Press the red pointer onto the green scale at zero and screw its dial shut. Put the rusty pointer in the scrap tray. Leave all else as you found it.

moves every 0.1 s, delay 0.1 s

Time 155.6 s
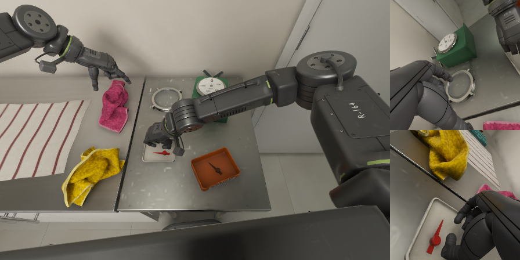C557 R473627317499600500402499519010t514523590i515555592m505537562r492534555l482533550e567560319 L438592353500600500404500471061t513511603i513411604m505464563r492466556l482467550e389539280 E494557

Re503497500
hold
hold
hold
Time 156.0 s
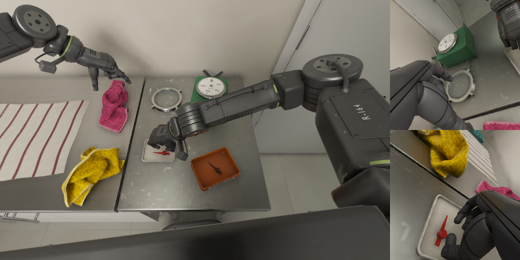C557 R475627316499600500403499523010t514523590i515555592m505537562r492534555l482533550e569560319 L438592353500600500404500471061t513511603i513411604m505464563r492466556l482467550e389539280 E494557

R501499499
hold
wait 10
R501506499
R501513499500501500500
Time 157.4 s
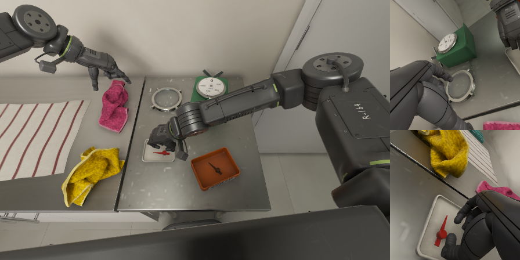C557 R475627316499600500403499523010t514523590i515555592m505537562r492534555l482533550e569560319 L438592353500600500404500471061t513511603i513411604m505464563r492466556l482467550e389539280 E494557

R500517499
R500515499
R501513499
R501511499
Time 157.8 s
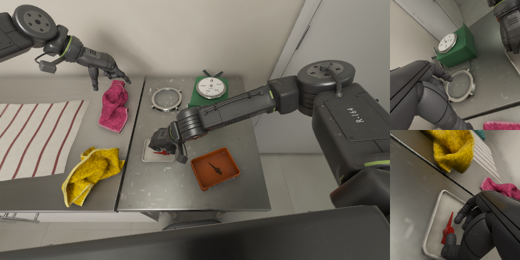C557 R475632316500600500403500524010t514523590i515555592m505537562r492534555l482533550e569564318 L438592353500600500404500471061t513511603i513411604m505464563r492466556l482467550e389539280 E494557

R501508498
hold
hold
Rt500500501
L501499499
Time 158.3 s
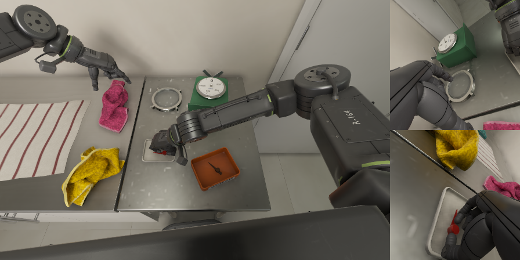C557 R475635316500600500403500524010t514523590i515555592m505537562r492534555l482533550e568566318 L438592353500600500404500471061t513511603i513411604m505464563r492466556l482467550e389539280 E494557

R502500500500500500500
hold
Rt501500500
R501501499
hold
hold
Ri500501500
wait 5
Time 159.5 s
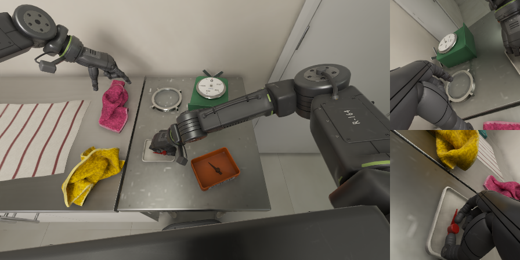C557 R475635316500600500403500523010t514523591i515556592m505537562r492534555l482533550e568565318 L438592353500600500404500471061t513511603i513411604m505464563r492466556l482467550e389539280 E494557

Rt500504500i500496500
Rt500505500i500495500
Ri500495500
Rt500501500i501495500
Rt500497500i500499500
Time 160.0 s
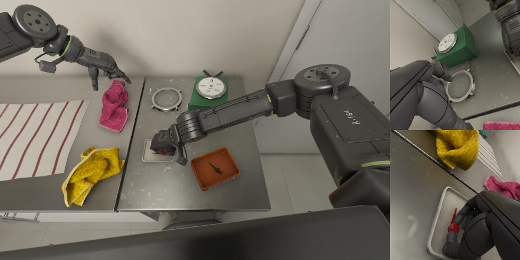C557 R475635316500600500403500523004t514527591i515551592m505537562r492534555l482533550e568566318 L438592353500600500404500471061t513511603i513411604m505464563r492466556l482467550e389539280 E494557

Rt500501498i500498498m500500499r500500499
R502499499t500503498i500498498m500500497r500500497l500500498
R502496499t501504498i501497499l501500498
R501492499m500500497
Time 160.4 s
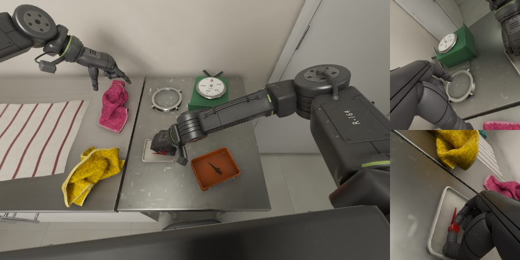C557 R475635316500600500403500524004t514527590i515550591m505537560r492534554l482533549e568566318 L438592353500600500404500471061t513511603i513411604m505464563r492466556l482467550e389539280 E494557

R501489499i501496499m500500497r500500498l501500498
R500487499t500503499r500500498
R501484499m500500497r500500498l500500498
R501483499t500504499r500500498l500500498
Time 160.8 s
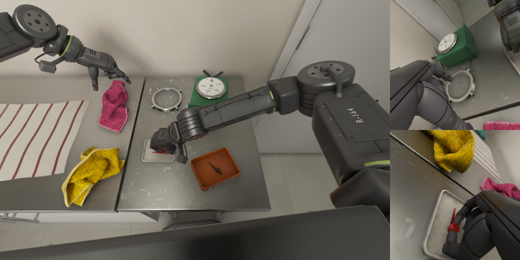C557 R475631316500600500403500524004t515527590i516549591m506537557r492534551l483533546e569564318 L438592353500600500404500471061t513511603i513411604m505464563r492466556l482467550e389539280 E494557

R501487499
Rm500501498r500501498l500501499
hold
hold
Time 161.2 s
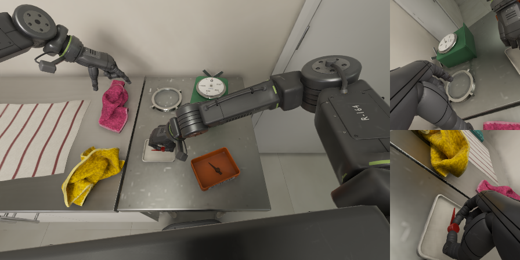C557 R475628316500600500403500524004t514527590i516549591m505538554r492535549l482534544e569561318 L438592353500600500404500471061t513511603i513411604m505464563r492466556l482467550e389539280 E494557

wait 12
R503492503500505500500
R505484506500510500500
R508474510500516500500
R510469512500520500500e509486500
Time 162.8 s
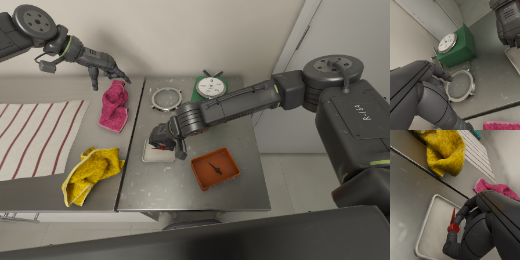C557 R476625317500600500404500528004t514527590i516549591m505538554r492535549l482534544e570561318 L438592353500600500404500471061t513511603i513411604m505464563r492466556l482467550e389539280 E494557

R512466514500523500500
R512465514500523500500t501504499i500496498r500501499l500501499
R513466516500523500500
R513469517500523500500
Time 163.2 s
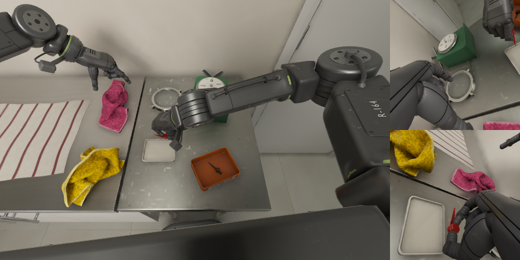C557 R480613322500600500416500555004t515527590i515549591m505538554r492535548l482534544e574554318 L438591353500600500404500471061t513511603i513411604m505464563r492466556l482467550e388539280 E494557

R515474519501524500500
R516478521501524500500
R518484523501524500500
R519488525500523499500e502486500
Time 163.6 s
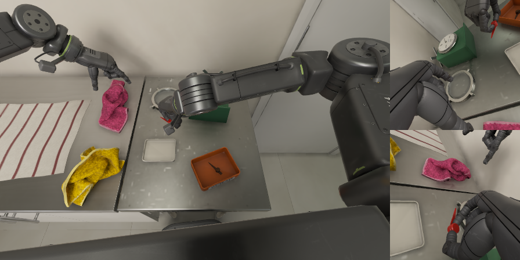C557 R484605328499600500433500574004t515527590i515549591m506538554r492536548l482535543e576552318 L438591353500600500404500471061t513511603i513411604m505464563r492466556l482467550e388539280 E494557

R520493528500523499500e501478500
R521496530500523500500e500469499
R522498530500524500500e497469499
R523499531500524500500e497470498
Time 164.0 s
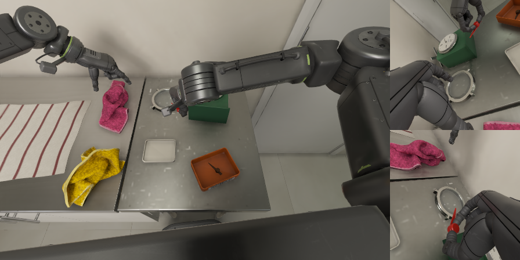C557 R491603338500600500456500590004t515527590i515549591m506538554r492536548l482535543e577546317 L438592353500600500404500470061t513511603i513411604m505464563r492466556l482467550e388539280 E494557

R523498531501524499500e494475499
R523499531501523499500e493479499
R522499531501523500500e491484500
R522499531500523500500e489484500
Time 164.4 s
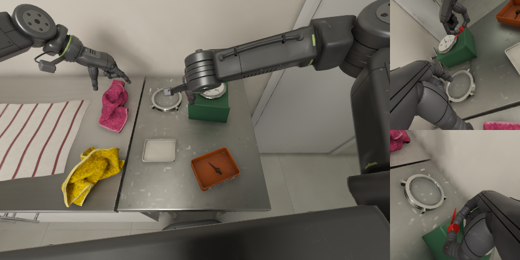C557 R499602350500600500486500599004t515527590i515549591m506538554r492536548l482535543e575535317 L438592353500600500404500471061t513511603i513411604m505464563r492466556l482467550e388539280 E494557

R523499531500524500500e489485500
R523499531500524500500e488490501
R523499531501523499500e486490501
R521500529501522499500e487493501
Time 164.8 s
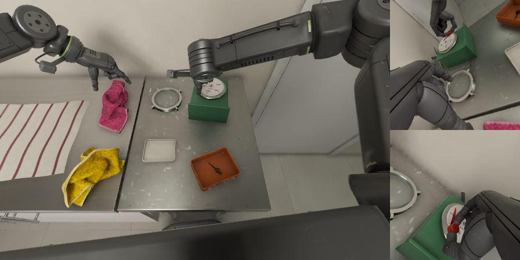C557 R506602360500600499512501599004t515527590i515549591m506538554r492536548l482535543e572531317 L438592353500600500404500471061t513511603i513411604m505464563r492466556l482467550e388539280 E494557

R518502524501518500500e488498502
R515505518501513500500
R513510512500507500500
R511513508
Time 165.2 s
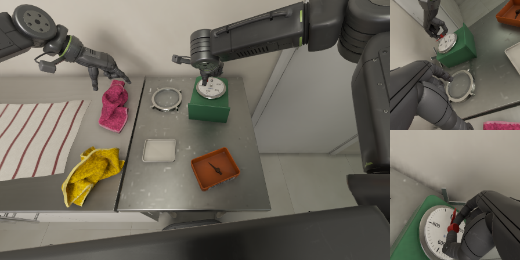C557 R512603369500600500534500594004t515527590i515549591m506538554r492536548l482535543e569529317 L438592353500600500404500471061t513511603i513411604m505464563r492466556l482467550e389539280 E494557

R508510504500501500500
hold
R501501499501500500500
R500500498
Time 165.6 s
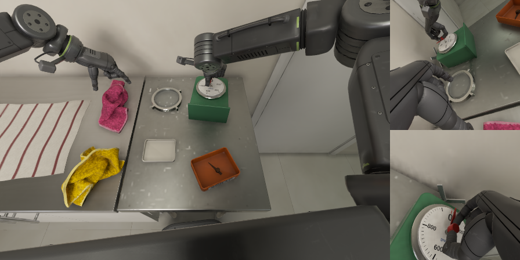C557 R515606372500600500536500593004t515527590i515549591m506538554r492536548l482535543e569532317 L438592353500600500404500471061t513511603i513411604m505464563r492466556l482467550e388539280 E494557

hold
hold
hold
hold
R501499499
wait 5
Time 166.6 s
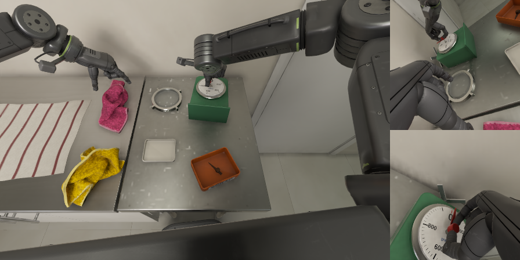C557 R515606372500600500536500593004t515527590i515549591m506538554r492536548l482535543e569532318 L438592353500600500404500471061t513511603i513411604m505464563r492466556l482467550e388539280 E494557

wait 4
R503502500500499500500
R505505501500497500500
R506506502500497500500
R506505502500497500500
R505504501500498500500
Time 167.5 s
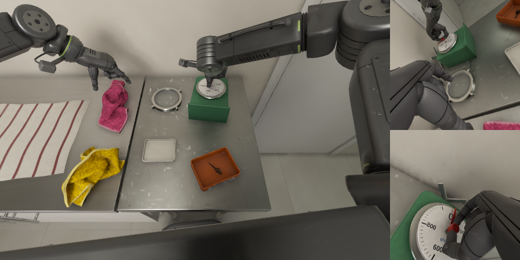C557 R516608372500600500534500594004t515527590i515549591m506538554r492536548l482535543e570533317 L438592353500600500404500471061t513511603i513411604m505464563r492466556l482467550e388539280 E494557

R503503500
R503502500
R502501500
R502501500
